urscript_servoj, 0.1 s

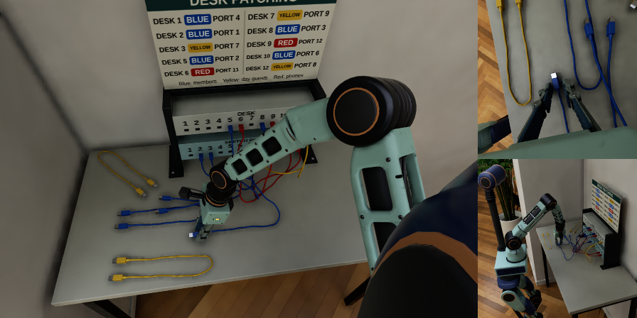R joints -10 46 33 111 -18 21 -53, 379 358 27, -6 31 -95, 98 21 1, 26. Torso joints 402. Base. Camera -2 252 820, 64 -1 -77, 1 -100 2
servoj([-0.1808, 0.8108, 0.5724, 1.9415, -0.3088, 0.3666, -0.9244])
rq_move(207)
set_torso([0.402])
set_base([0.000, 0.000, 0.0000])

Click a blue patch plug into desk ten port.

servoj([-0.1893, 0.8217, 0.5627, 1.9382, -0.3140, 0.3566, -0.9210])
set_base([0.000, 0.000, -0.0002])
